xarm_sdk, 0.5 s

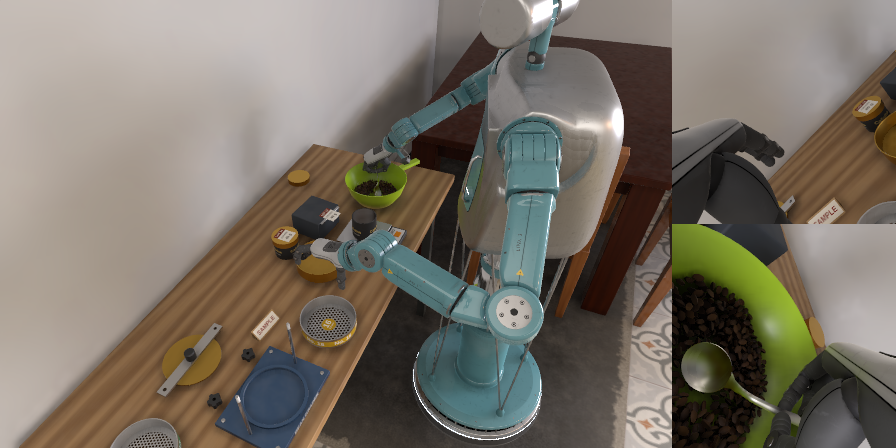R 440 -353 61, 0 -31 -95, 99 15 -4, 0, tips 18 37 105, 19 52 107, 6 43 69. L 452 329 248, 28 -10 -95, -90 32 -30, 96, tips 15 12 123, 21 -106 124, 4 -106 125. Base. Camera 189 1081 1076, 21 -73 -65, -97 -23 -6
right.set_servo_cartesian([439.9, -353.1, 61.5, -177.3, 17.7, 99.7])
right.set_gripper_position(0)
right.move_thumb(17.6, 36.6, 105.0)
right.move_index(19.2, 52.1, 106.8)
right.move_middle(6.4, 43.3, 69.2)
left.set_servo_cartesian([452.5, 328.6, 247.8, -162.6, 0.0, -109.7])
left.set_gripper_position(850)
left.move_thumb(15.2, 12.0, 123.1)
left.move_index(21.2, -105.7, 124.2)
left.move_middle(4.1, -106.2, 125.3)
base.move(0.0, 0.0, 0.0)

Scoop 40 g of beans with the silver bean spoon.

right.set_gripper_position(3)
right.move_thumb(18.5, 39.8, 104.4)
right.move_index(20.2, 48.8, 106.3)
right.move_middle(6.5, 44.3, 64.4)
base.move(0.0, 0.2, 0.0)
